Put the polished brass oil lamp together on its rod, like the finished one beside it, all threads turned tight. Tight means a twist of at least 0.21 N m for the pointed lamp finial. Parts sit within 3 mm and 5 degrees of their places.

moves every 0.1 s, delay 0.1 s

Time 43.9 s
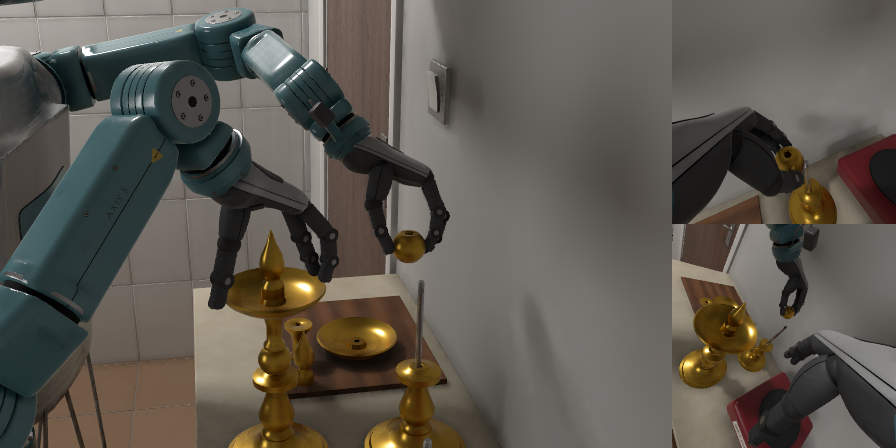C520 R478583430500600500580500560096t515488623i521606624m504606625e426580370 L520593471505587451401500489033t515478624i521430625m504430625e456546556

hold
hold
L500500501499500500500
hold
hold
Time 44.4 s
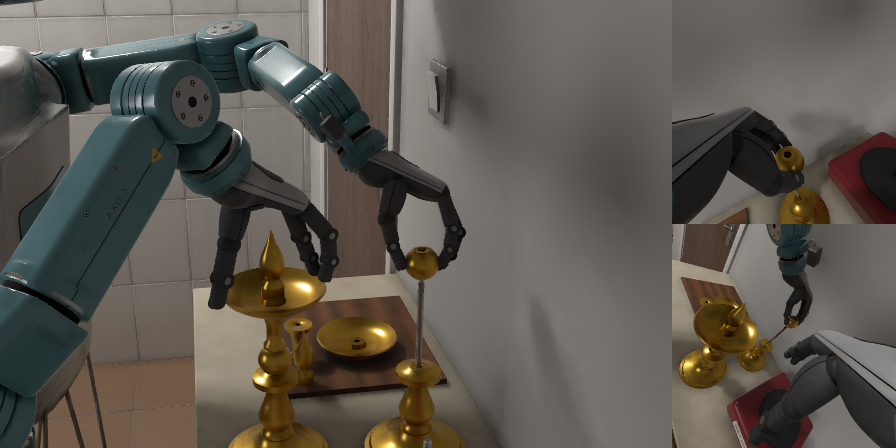C520 R478583430500600500580500560096t515488623i521606624m504606625e426580370 L521594469504587450400500491033t515478624i521430625m504430625e456548554

L500501501
L500502501501499500500
L500503500
L500503500
L500504500
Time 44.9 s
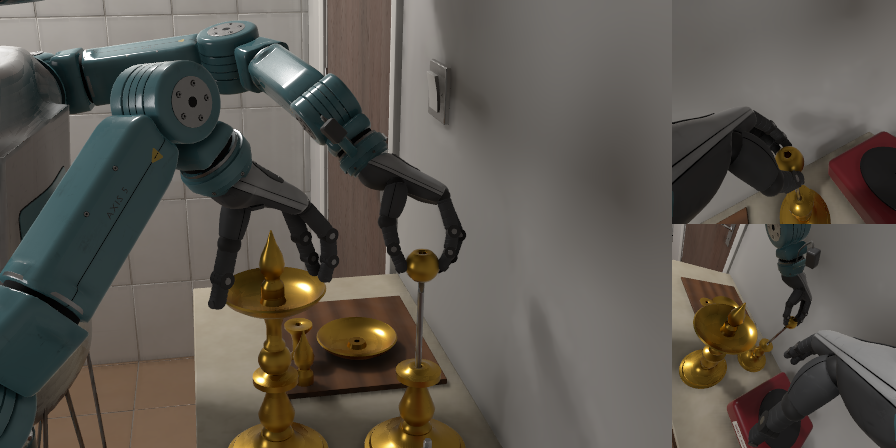C520 R478583430500600500580500560096t515488623i521606624m504606625e426580370 L521596469505587451400500490033t515478624i521430625m504430625e456548553

L500504501
L500504500
L500503500
hold
hold
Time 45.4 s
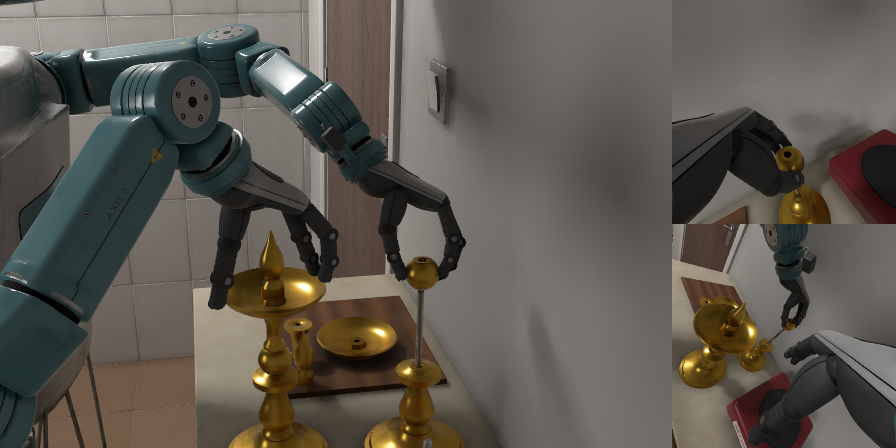C520 R478583430500600500580500560096t515488623i521606624m504606625e426580370 L521598469505587451400500490033t515478624i521430625m504430625e457549553

hold
L499501501500501500500
L498503501500501499500
L499506501
L499506500
L500504500
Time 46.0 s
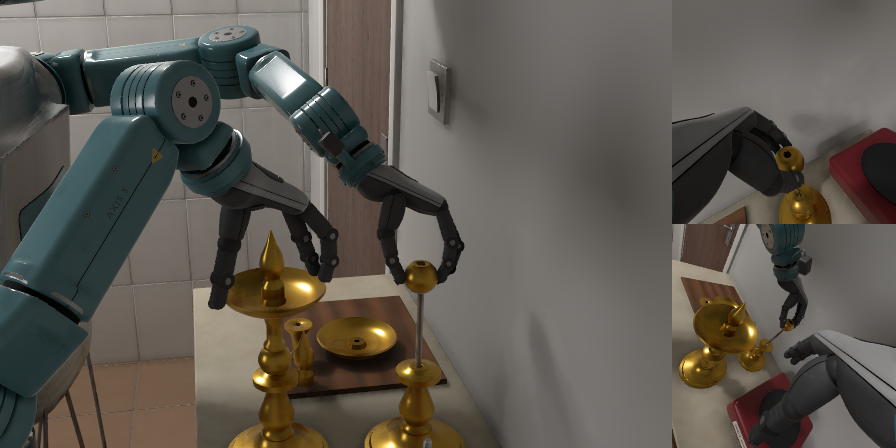C520 R478583430500600500580500560096t515488623i521606624m504606625e426580370 L520599469505587451400501491033t515478624i521430625m504430625e457550554

hold
hold
L500499499
L499497499
L500500499
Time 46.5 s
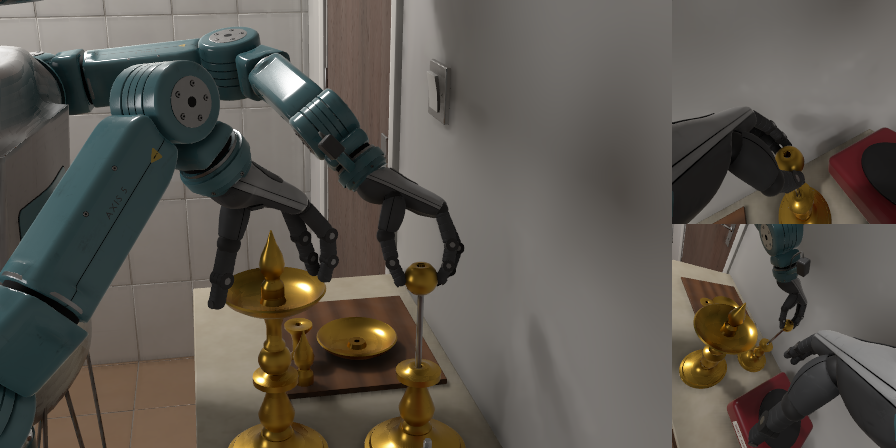C520 R478583430500600500580500560096t515488623i521606624m504606625e426580370 L520599469505587451400501491033t515478624i521430625m504430625e457550554

L500503500
hold
hold
hold
L500513500
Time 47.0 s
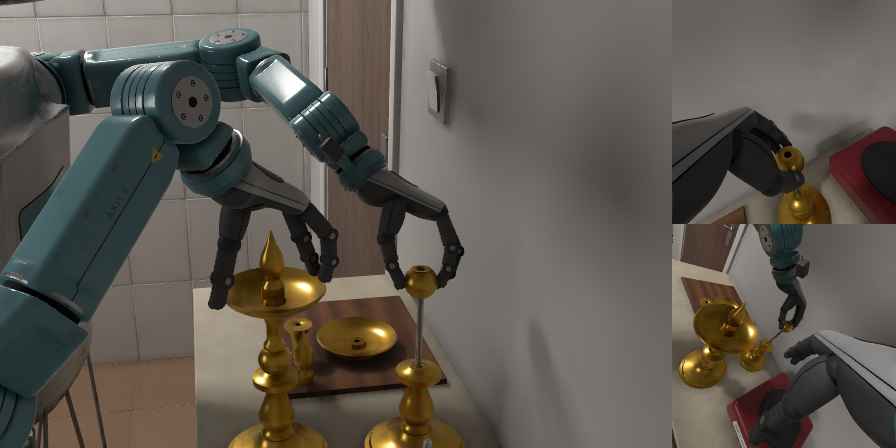C520 R478583430500600500580500560096t515488623i521606624m504606625e426580370 L520600469505587451400501491033t515478624i521430625m504430625e457551554

L500527500
L499537500
L499539500e501518495
L499537500
L499532500
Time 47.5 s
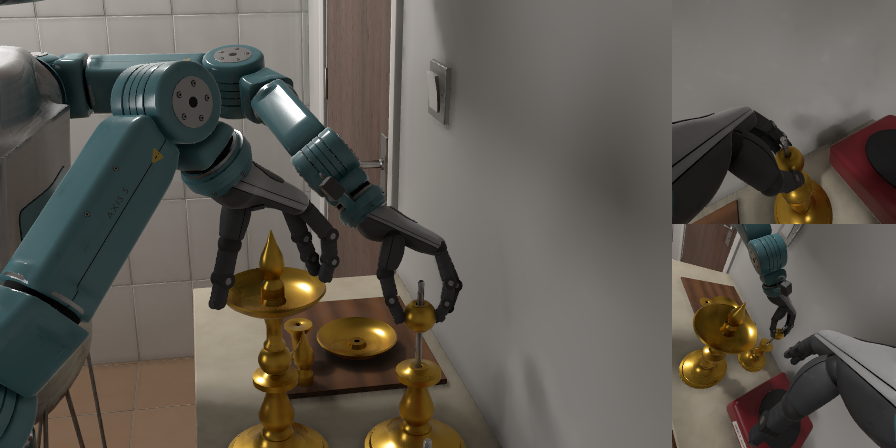C520 R478583430500600500580500560096t515488623i521606624m504606625e426580370 L521618469505587451400501491033t515478624i521430625m504430625e457560552

L499523500
L500515500
hold
L499501500
hold
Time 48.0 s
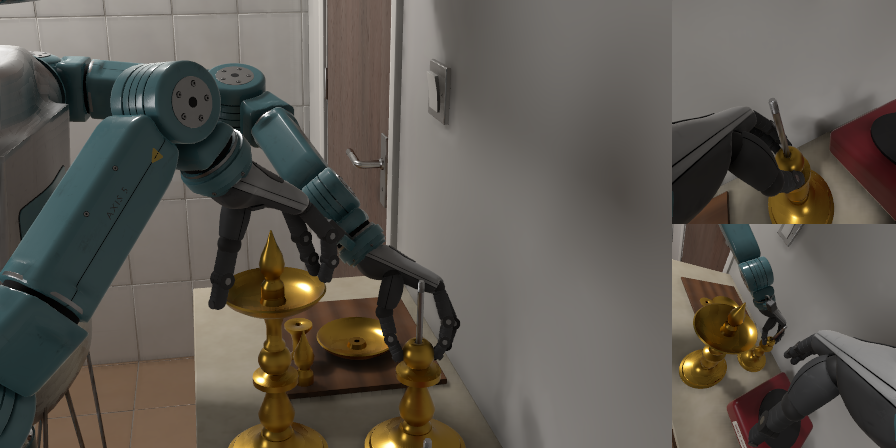C520 R478583430500600500580500560096t515488623i521606624m504606625e425580370 L520625469505587451400501491033t515478624i521430625m504430625e457564551

hold
L500500500t501487497i499509498m500504499
Lt500501500i500501500m500501500
Li500499500m500499500
Lt500501500i500498500m500498500
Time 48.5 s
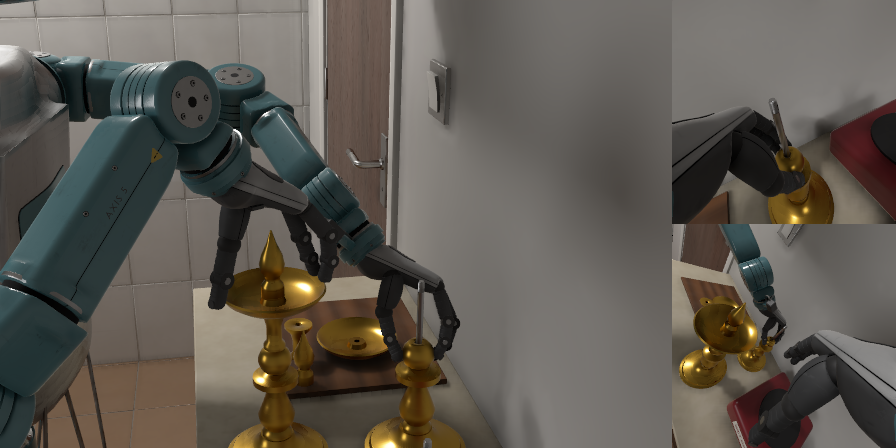C520 R478583430500600500580500560096t515488623i521606624m504606625e425580370 L520625469505587451400501491036t516480624i521429625m503429625e457564551

Lt500501500i500498500m500498500
L500500500t500502500i500498500m500497500
Lt500508500i500492500m500492500
Lm501492500
Lt500505500
hold
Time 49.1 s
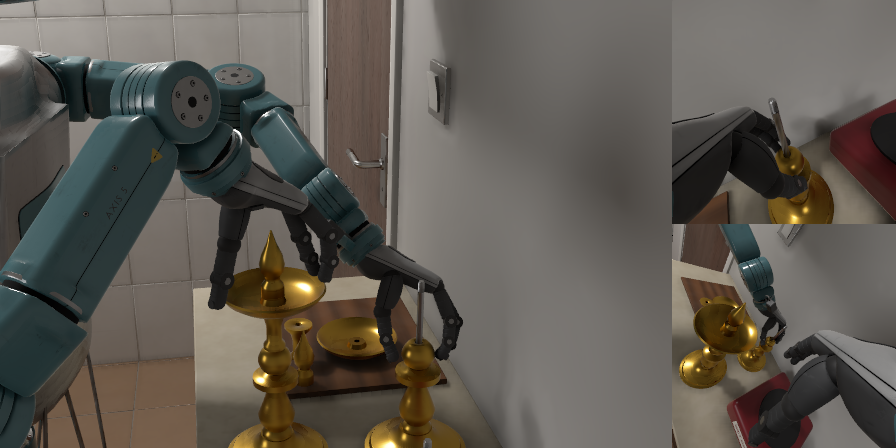C520 R478583430500600500580500560096t515488623i521606624m504606625e425580370 L520625469505587451400501491052t515487624i521420625m504420626e457564551

hold
hold
L499498507
L498494521
L496488531500498500500
L492482533500496500500
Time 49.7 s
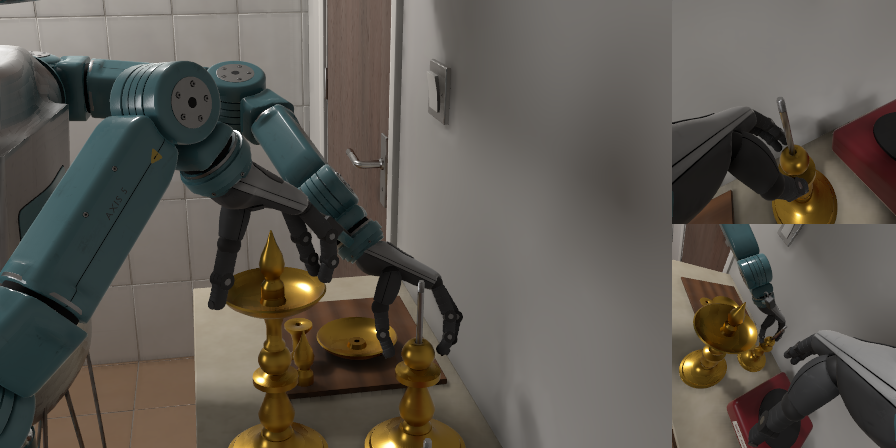C520 R478583430500600500580500560096t515488623i521606624m504606625e425580370 L520623476506587451400501490054t515488624i521419625m504419625e457562559

L488475527499491499500
L485467520498486499500
L483465515498483499500
L482469514499482499500
L482477516498482498500
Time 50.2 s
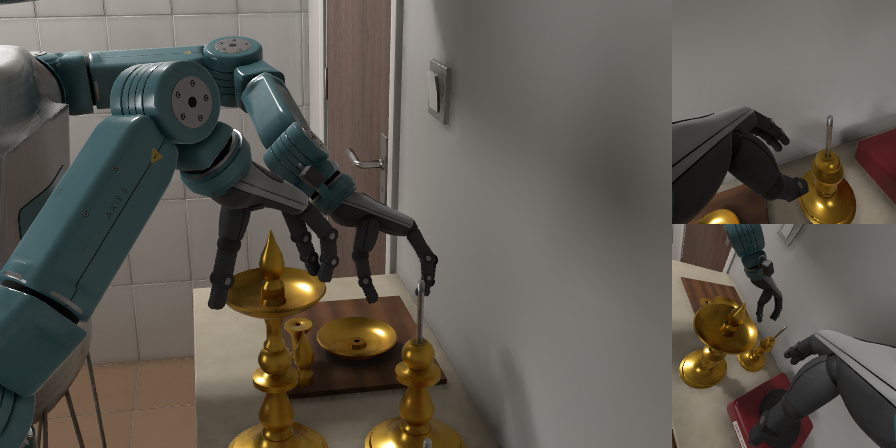C520 R478583430500600500580500560096t515488623i521606624m504606625e425580370 L513609487518585451405502469054t515488624i521419625m504419625e455553570

L481487519498481498500
L481499522498481498500
L481508523498481498500
L481516525498481499500
L480522527498481499500e500511502
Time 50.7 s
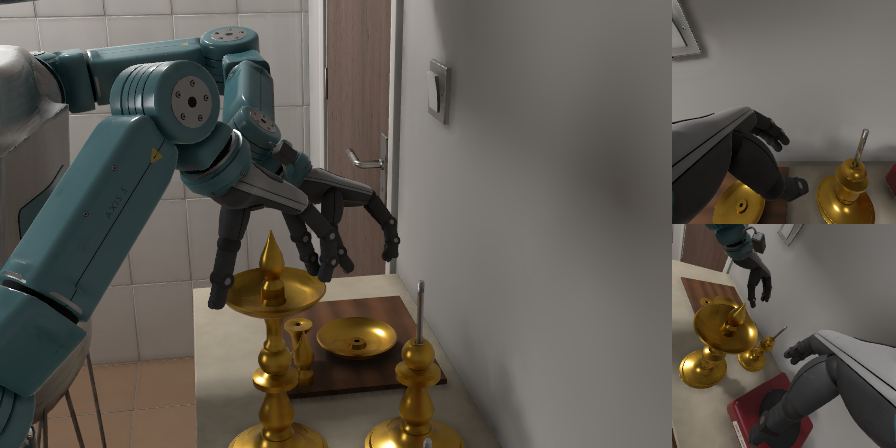C520 R478583430500600500580500560096t515488623i521606624m504606625e425580370 L503607499539582458423504437054t515488624i521419625m504419625e454554573

L480527528498481498500
L479530527498481498500
L477531526498480499500e502512493
L476530524499480499500e504501485
L474529521499481498500e506496479
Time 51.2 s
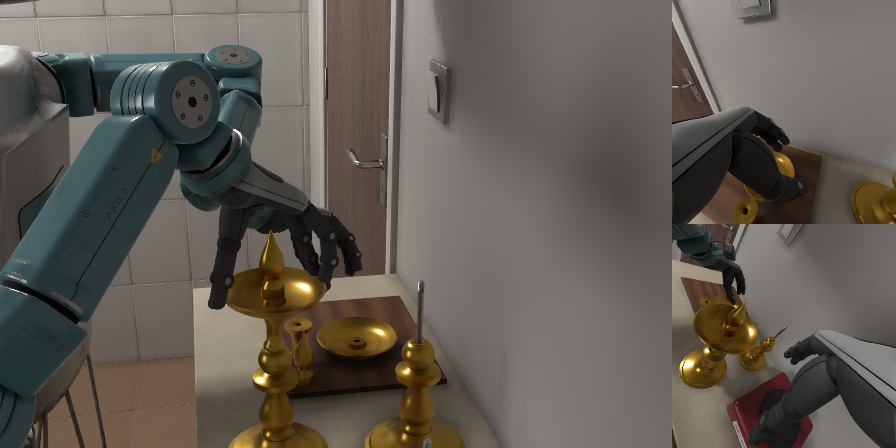C520 R478583430500600500580500560096t515488623i521606624m504606625e426580370 L492622514554579471449503414054t515488624i521419625m504419625e455560572

L472530519498481498500e506500477
L470530518498480498500e504515480
L468529515498480498500
L469527512498482499500
L473523509498484499500
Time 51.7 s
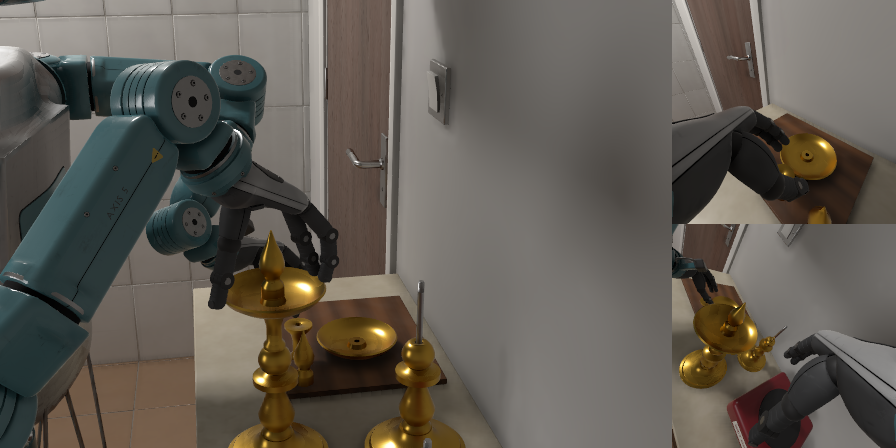C520 R478583430500600500580500560096t515488623i521606624m504606625e426580370 L477637523564576488481501402054t515488624i521419625m504419625e456569563

L481516505499489499500
L491508502
hold
L500500500
hold
L501501500500499500500t500495500i500503500m500503500
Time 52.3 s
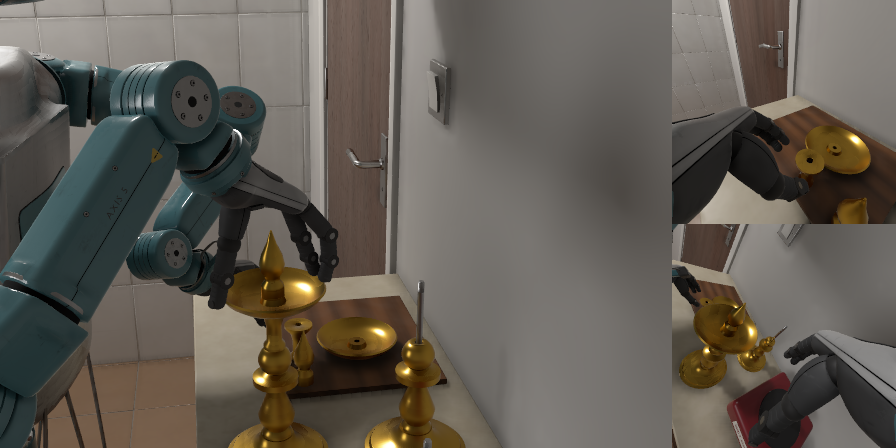C520 R478583430500600500580500560096t515488623i521606624m504606625e426580370 L472641525565575494491500400054t515488624i521419625m504419625e455575561

L508509499t500493500i500505500m500505500
L515517498i500505500m500505500
L516519498t500495500i500505500m500505500
L513516498t500495499m500502499
L511513499t500499500m500502500
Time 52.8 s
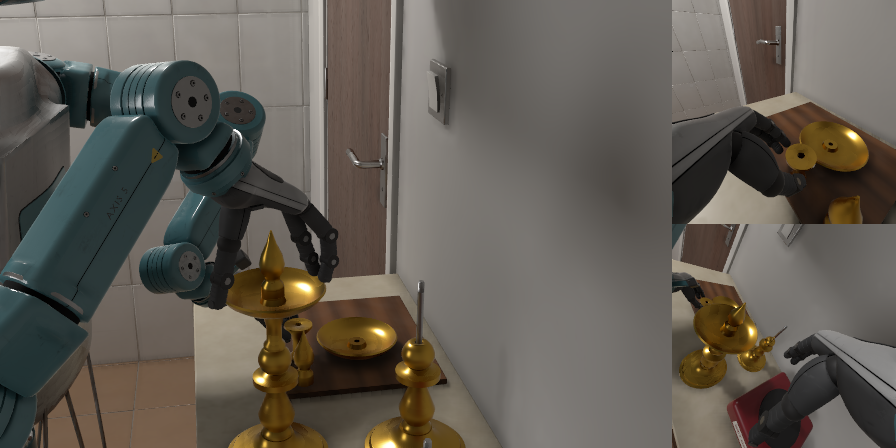C520 R478583430500600500580500560096t515488623i521606624m504606625e426580370 L478648524566575495492500400039t515480624i521426625m504426625e455578559

L509510499t500496500i500503500m500502500
L505506500t500490498i500508498m500504499
Lt500501500i500499500m499500500
Li500497500m500499500
hold
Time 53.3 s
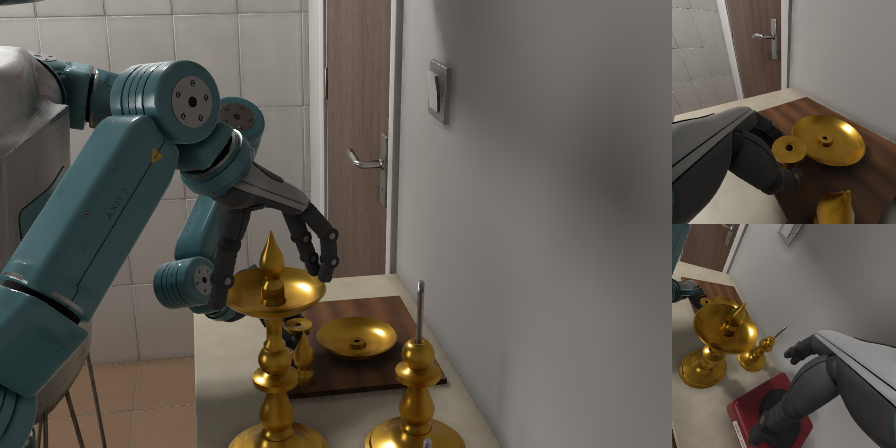C520 R478583430500600500580500560096t515488623i521606624m504606625e426580370 L480651524566575495492500400034t515477624i521428625m504427625e454579559

hold
Lt500496500i500504500m500504500
hold
Lt500495500m500504500
Lt500496500i500504500m500504500
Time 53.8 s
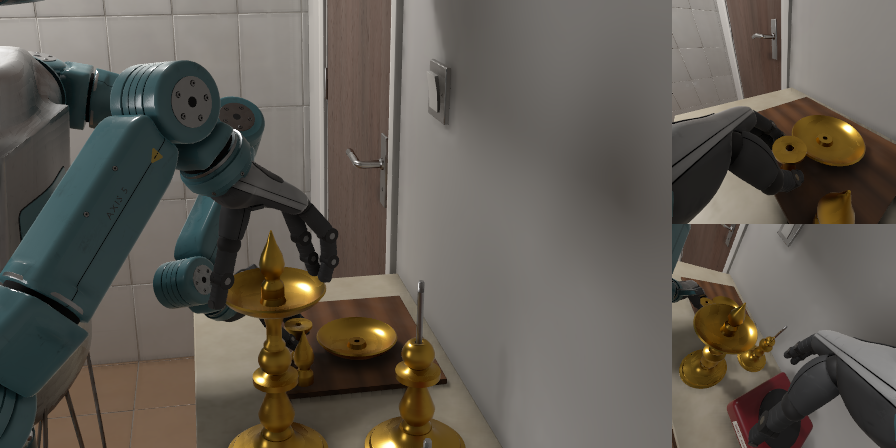C520 R478583430500600500580500560096t515488623i521606624m504606625e426580370 L480651524566575495492500400029t516475624i521431625m504431625e454579559

Lt500497500i500504500m500504500
Lt500497500i500504500m500504500
Lt499497500i500504500m500504500
Lt499496500i500504500m500504500
Lt500496500i500504500m500504500
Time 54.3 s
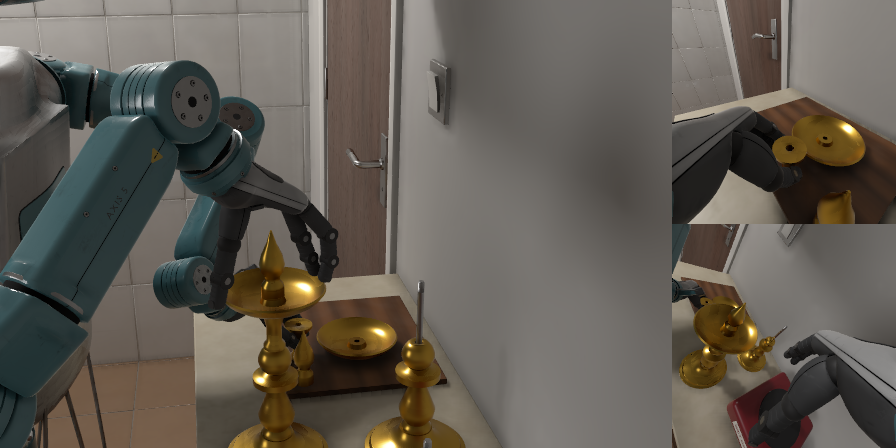C520 R478583430500600500580500560096t515488623i521606624m504606625e426580370 L480651524566575495492500400019t515471624i521436625m504437625e454579559

Lt500496500i500502500m500504500
Lt500501500i500499500m500505500
Lt500499500i500501500m499500500
Lt501492498i500506499m500501499
Lt502483495i500510497m500502498
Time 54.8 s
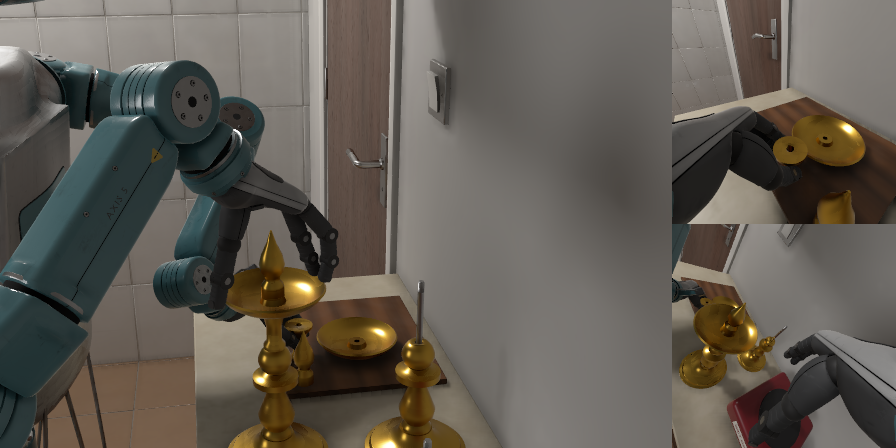C520 R478583430500600500580500560096t515488623i521606624m504606625e426580370 L480651524565575495492500400016t515469624i521438626m504439625e454579559

Lt502480494i499512496m500505498
Lt502482494m500505498
L500493499m500506498
L501480498i500512496
L505470495500504500500
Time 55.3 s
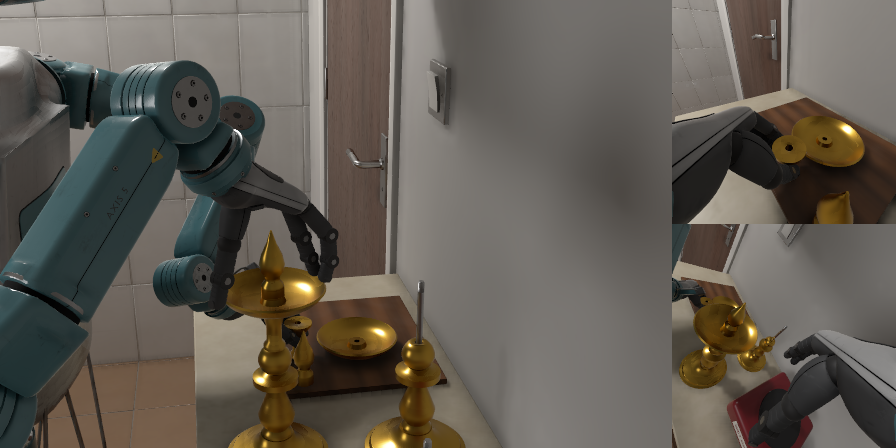C520 R478583430500600500580500560096t515488623i521606624m504606625e426580370 L480648524565575495492500400013t515468624i521439625m504440625e455577559

L509468490500509500500
L513469485500513500500
L516469481500516500500
L517469478500518500500
L518469478500519500500
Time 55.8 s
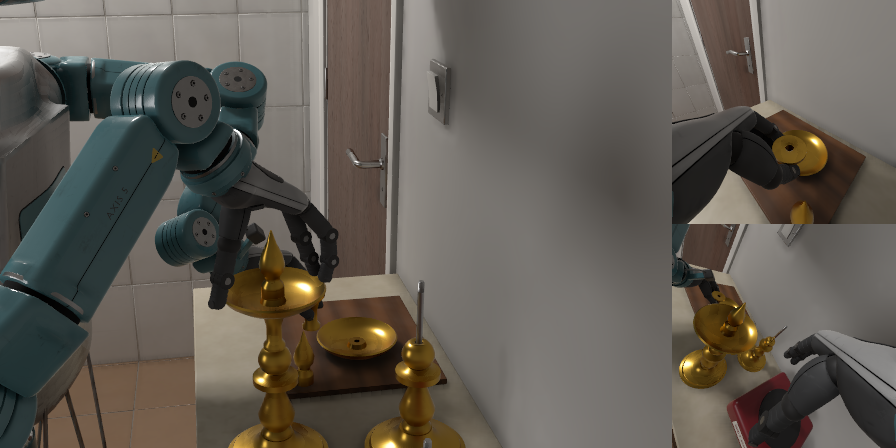C520 R478583430500600500580500560096t515488623i521606624m504606625e426580370 L488630513561576477465500406013t515468624i522439625m504440625e457563561

L518470478500518500500
L518470478500518500500
L519469478500519500500
L519469478499519500500e495472509
L519469478499518500500
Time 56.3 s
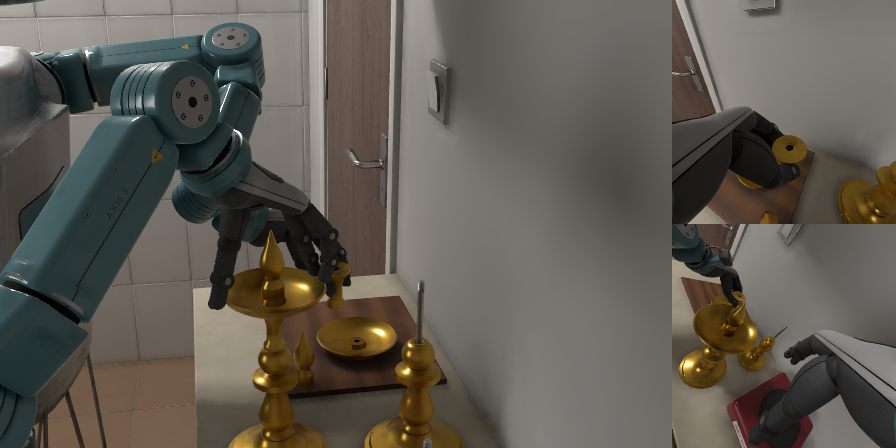C520 R478583430500600500580500560096t515488623i521606624m504606625e426580370 L497616502551576460438500421013t515468624i522439625m504440625e455548565

L519469478500518500500
L519469478500519500500
L519469478499519500500
L519470478499518500500
L519470478500518500500
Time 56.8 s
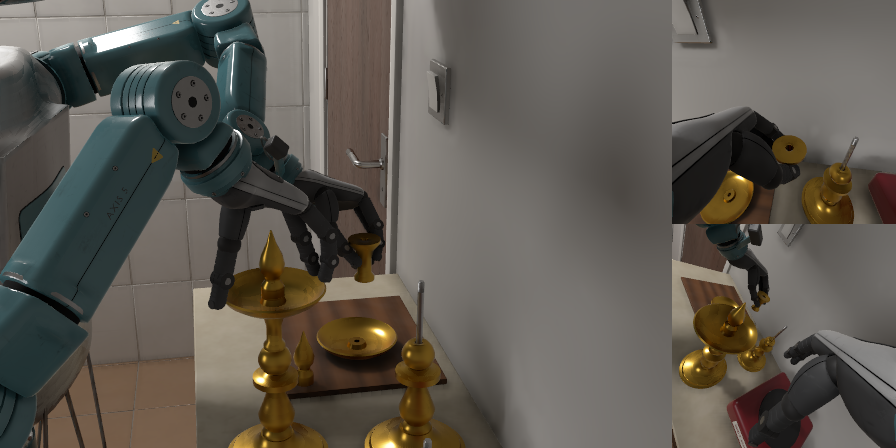C520 R478583430500600500580500560096t515488623i521606624m504606625e426580370 L507599489533576444414499449013t515468624i522439625m504440625e453539568

L519471477500519500500
L520473476499519499500e498490495
L521480475499518499500e500493489
L523489472500518500500
L522499473500517500500
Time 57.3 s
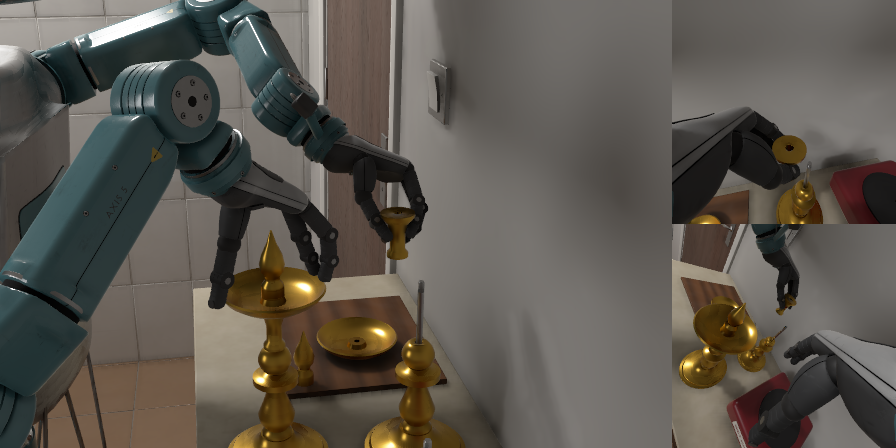C520 R478583430500600500580500560096t515488623i521606624m504606625e426580370 L516588476514576436403499477013t515468624i522439625m504440625e452535564

L518508478500513500500
L512510486500508500500
L505506493
hold
hold
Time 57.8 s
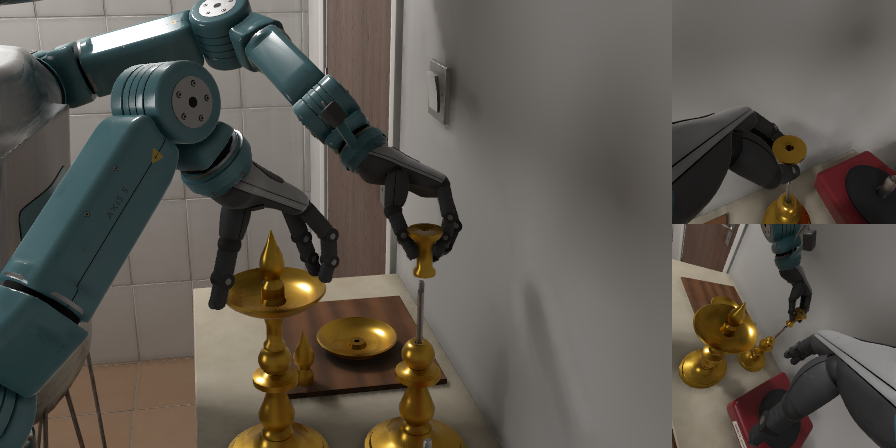C520 R478583430500600500580500560096t515488623i521606624m504606625e426580370 L521591469506576435400499490013t515468624i522439625m504440625e454539557

hold
L499502500500500501500
L498504499
L498504499500500501500
L499504499
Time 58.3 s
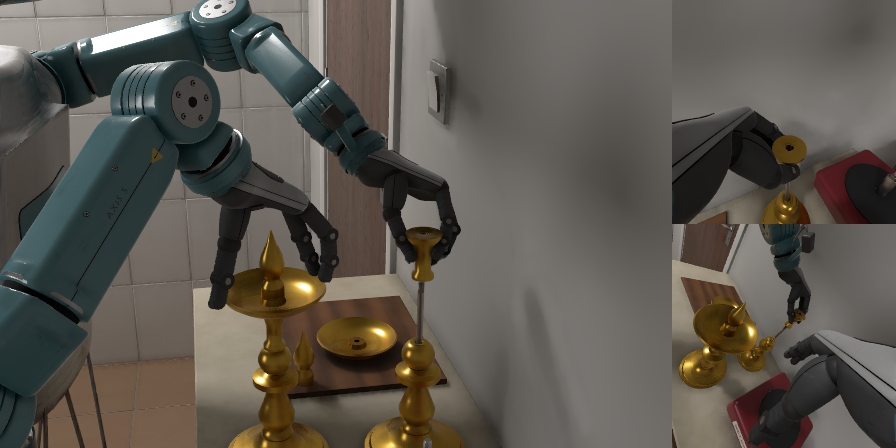C520 R478583430500600500580500560096t515488623i521606624m504606625e426580370 L521592469505576435400498490013t515468624i522439625m504440625e454539557

L500504500
L500504500
L500504500
L499504500
hold
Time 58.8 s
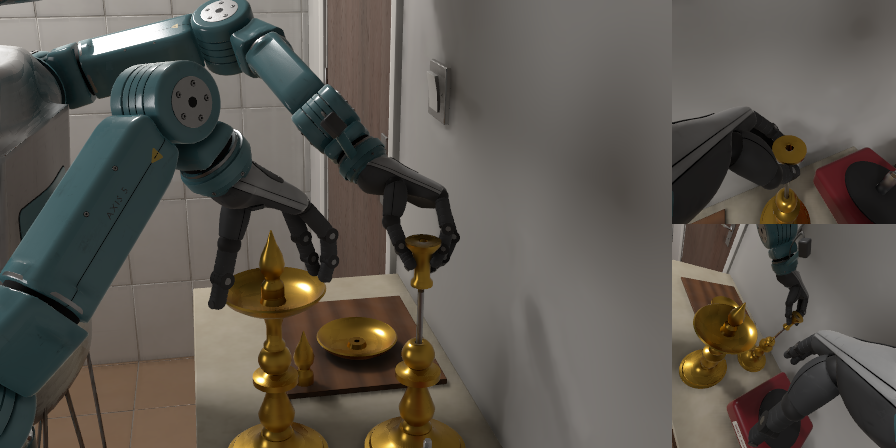C520 R478583430500600500580500560096t515488623i521606624m504606625e426580370 L520595469505576435400498490013t515468624i522439625m504440625e455541557

hold
hold
L501502501499501501500
L501504501498501502500
L500506501
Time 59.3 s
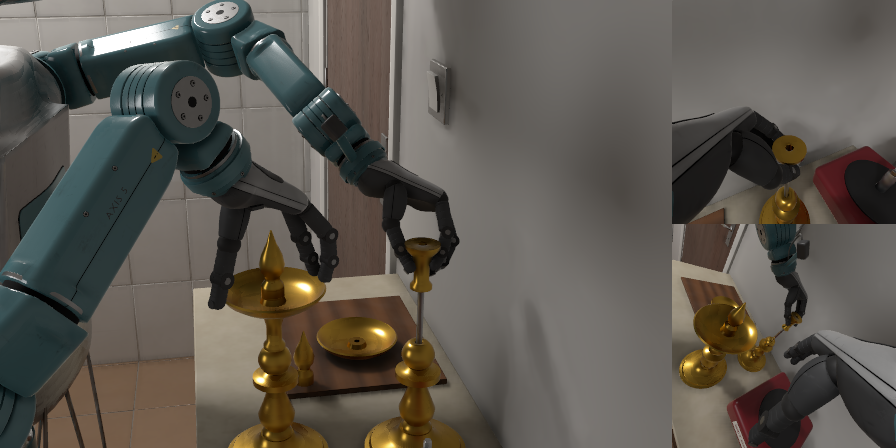C520 R478583430500600500580500560096t515488623i521606624m504606625e426580370 L521596469503575434400496491013t515468624i522439625m504440625e455542557

L499506500
hold
hold
L500500500
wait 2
L500513500
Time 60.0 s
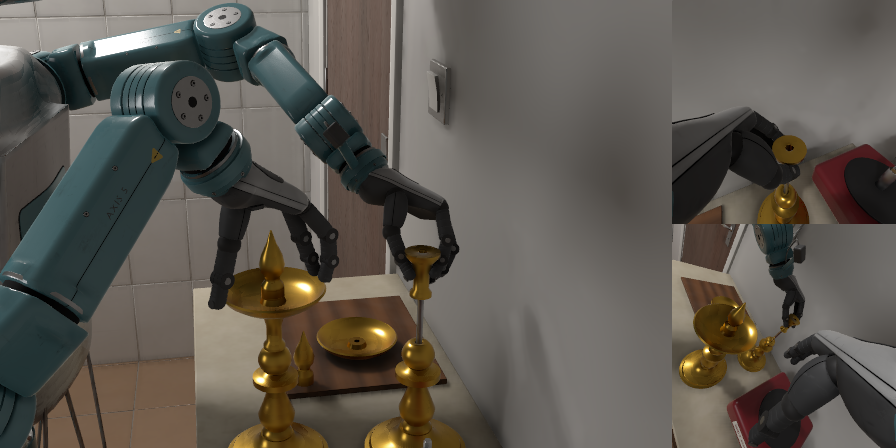C520 R478583430500600500580500560096t515488623i521606624m504606625e426580370 L521598469503575434400496491013t515468624i522439625m504440625e455543558

L500526500
L500533500
L500531500
L500523500
L499514500
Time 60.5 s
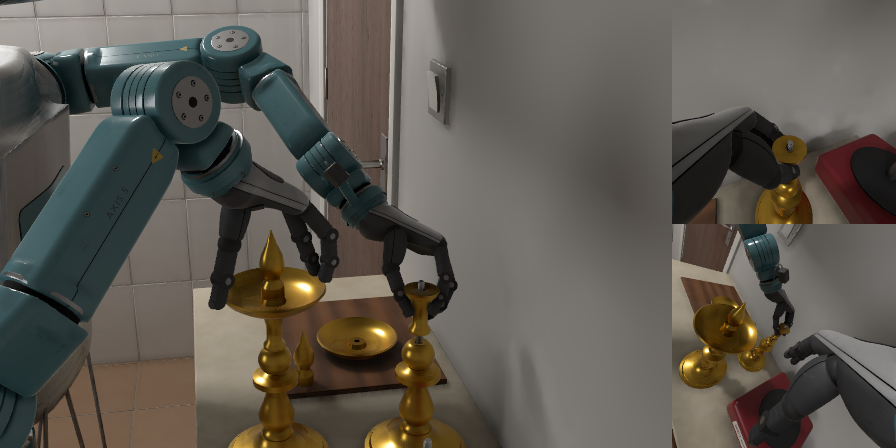C520 R478583430500600500580500560096t515488623i521606624m504606625e426580370 L521612469503575434400496491013t515468624i522439625m504440625e457553557

L499507500
hold
L500500500
hold
hold
Lt501491498i499506498m501503499
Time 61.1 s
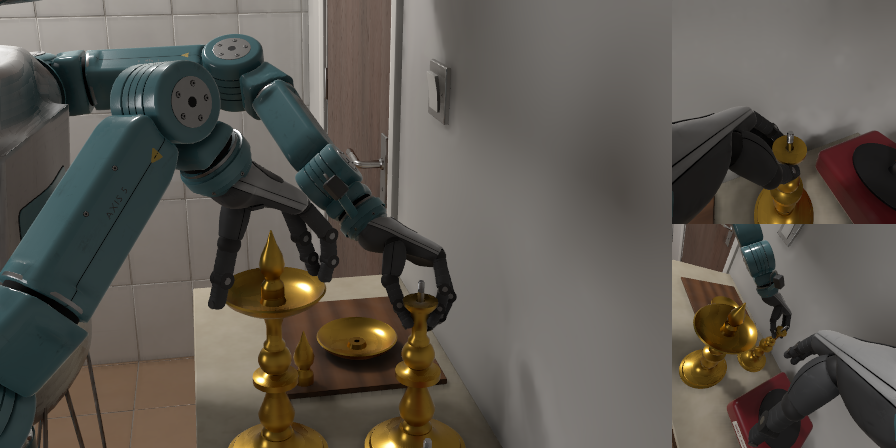C520 R478583430500600500580500560096t515488623i521606624m504606625e426580370 L521614469503575434400496491013t515468624i522439625m504440625e457554557

Lt499500500i500501500m500501500
Lt500501500i500499500m500499500
Lt500501500i500498500m500498500
Lt500501500i500498500m500497500
Lt500502500i500497500m500497500
Lt501508500i500492500m500491500
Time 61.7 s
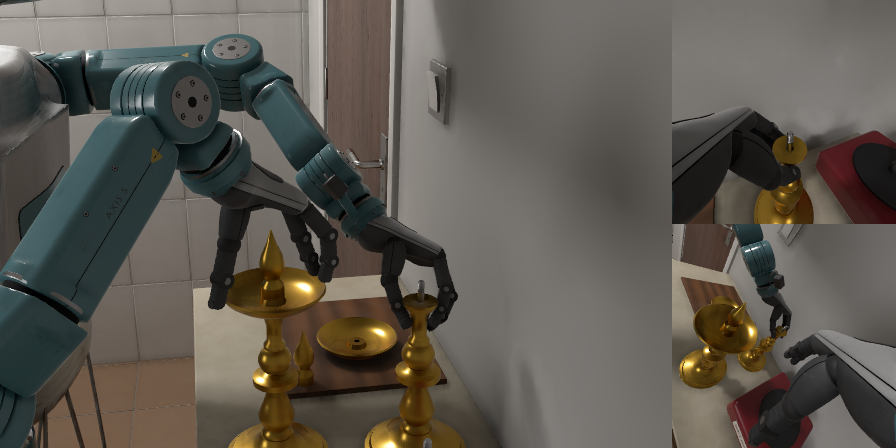C520 R478583430500600500580500560096t515488623i521606624m504606625e426580370 L520614469503575434400496491020t514471624i522435625m504436625e457554557

Lt501509500i500491500m500490500
hold
hold
hold
hold
L500498508
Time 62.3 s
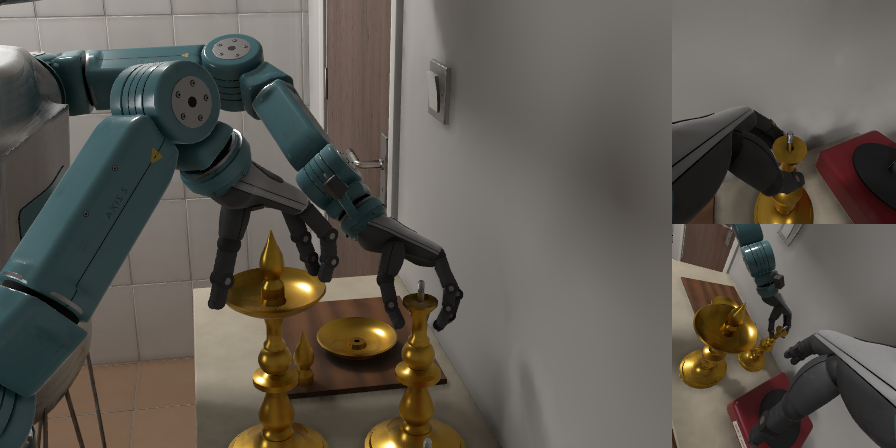C520 R478583430500600500580500560096t515488623i521606624m504606625e426580370 L521614469503575434400496491037t515479624i522427625m504427625e457554557

L499495521
L499492529e496489525
L499492530e495487524
L499494522
L499497511
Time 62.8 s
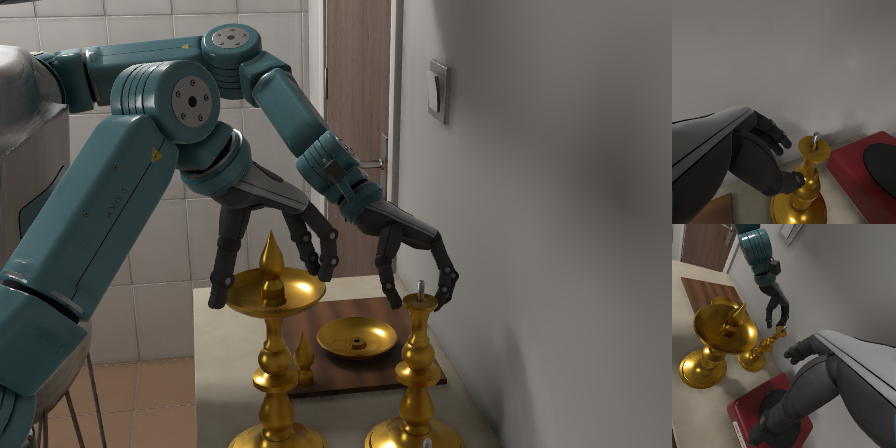C520 R478583430500600500580500560096t515488623i521606624m504606625e426580370 L520611480503575433400496491037t515479624i522427625m504427625e455550567

hold
hold
hold
L498505511500495504500t500494500i500505500m500505500
L495510523501490509500
L494513529501488512500t500494500i500505500
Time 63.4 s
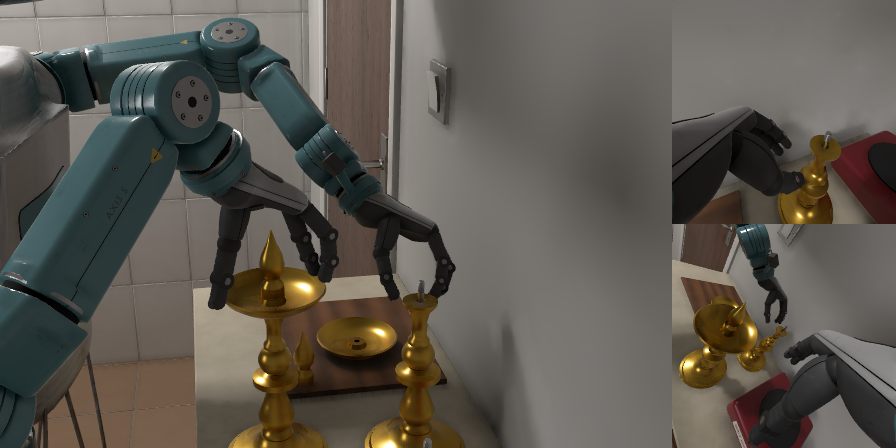C520 R478583430500600500580500560096t515488623i521606624m504606625e426580370 L519613487503575434402490484030t515475624i522430625m504430625e454549570

L494514529501487512500t500495500i500505500m500505500
L494514530501487512500t500499500i499502500m500501500
L494514531501487513500t501493498i499505498m500502499
L494514530501487513500t500499500i500501500m501500500e496497510
L494514530502487512500t500494499i500504500m500502500e496496509
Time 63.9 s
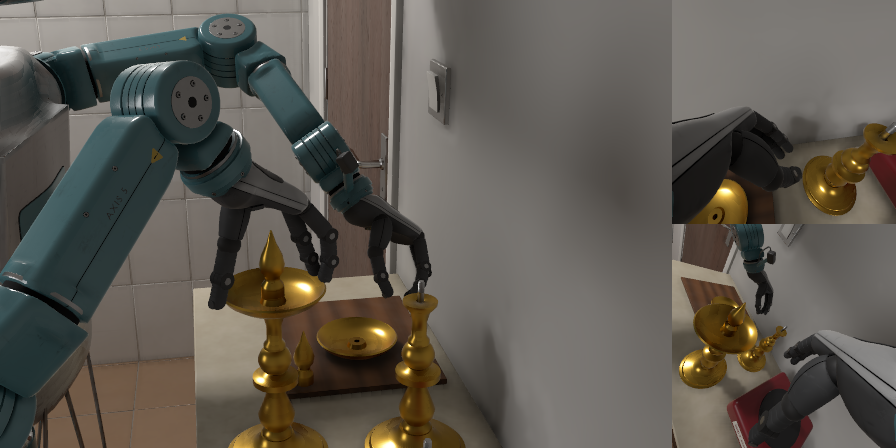C520 R478583430500600500580500560096t515488623i521606624m504606625e425580370 L516619501502576435411471464019t516469624i521436624m504434625e452549577

L494513530502487512500t500490497i500507498m500504499
L494514530501486513500t500502500i500499500m500501500
L494513530501486512500i500497501m500500501
L494514530501487512500
L494514530501487512500
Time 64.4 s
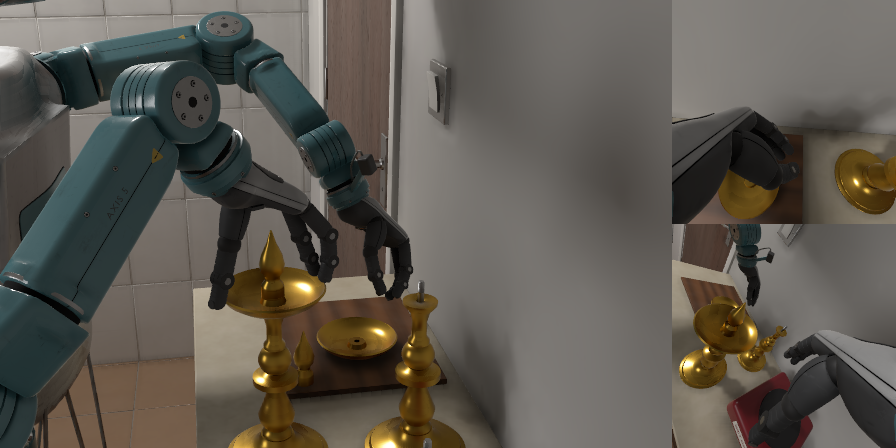C520 R478583430500600500580500560096t515488623i521606624m504606625e426580370 L513627518500578437433453442019t515470624i521436625m504435625e450549583

L494514530501487513500t500501501
L494514530502487513500
L494514530502487512500
L494514530501487512500
L494514530501487512500
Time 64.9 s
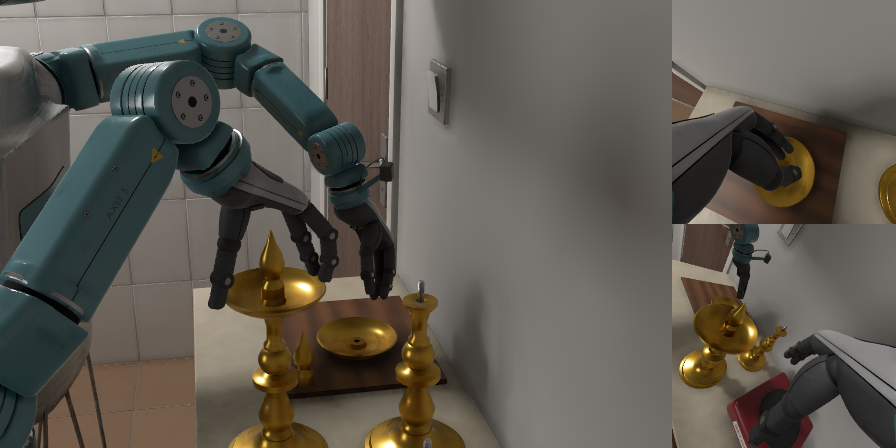C520 R478583430500600500580500560096t515488623i521606624m504606625e426580370 L509635534497579438461442428020t515471625i521436626m504435626e448553587

L495514530501487512500
L495513529502487512500e499504501
L495512527501488511500
L496510523501490509500
L497507514501494506500
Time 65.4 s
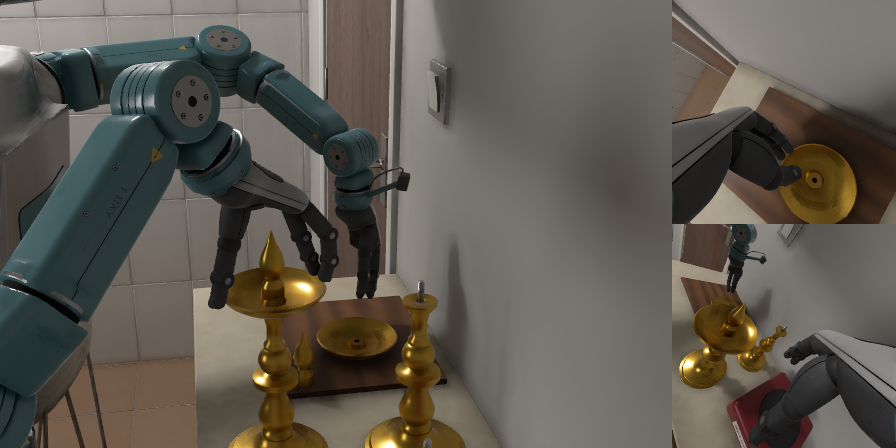C520 R478583430500600500580500560096t515488623i521606624m504606625e426580370 L507641548495579439488439422020t515471625i521436626m504435626e447556589

L499503505
L500500500
hold
hold
L499510496500499500500
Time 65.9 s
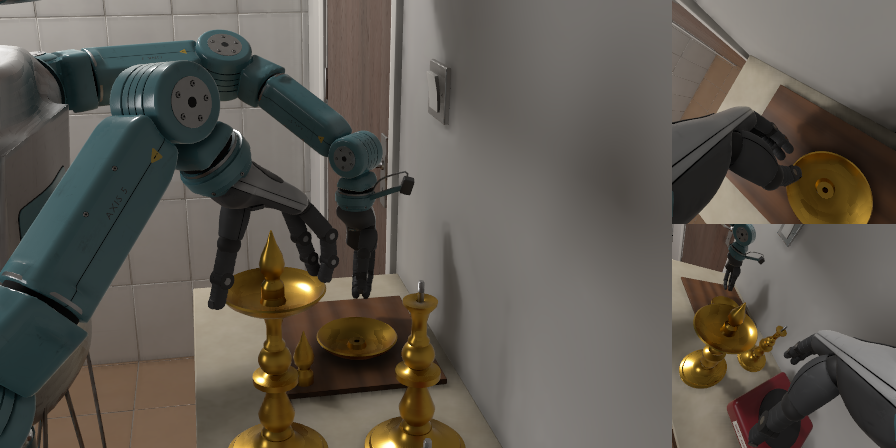C520 R478583430500600500580500560096t515488623i521606624m504606625e426580370 L506642550494579439493439421020t515471625i521436626m504435626e448557588

L498520491
L498523489
L499519489
L499514490
L499510491501500499500
